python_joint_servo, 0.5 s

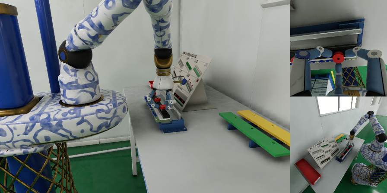R joints 43 51 65 131 -70 49 -161, 390 65 78, -1 0 -100, -60 -80 0, 36, tips 0 -26 132, 23 12 132, -23 13 133. Torso joints 576. Base. Camera 176 -765 406, 15 94 -30, 98 -17 -4
arm.servo_j([0.756, 0.897, 1.132, 2.294, -1.222, 0.848, -2.818])
arm.gripper.move(0.036)
arm.move_thumb(0.000, -0.026, 0.132)
arm.move_index(0.023, 0.012, 0.132)
arm.move_middle(-0.023, 0.013, 0.133)
torso.move(0.576)
base.move(0.000, 0.000, 0.000)

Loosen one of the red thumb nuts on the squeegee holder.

arm.servo_j([0.647, 0.760, 0.982, 2.297, -1.095, 0.694, -1.795])
arm.move_thumb(0.000, -0.027, 0.132)
arm.move_index(0.023, 0.013, 0.132)
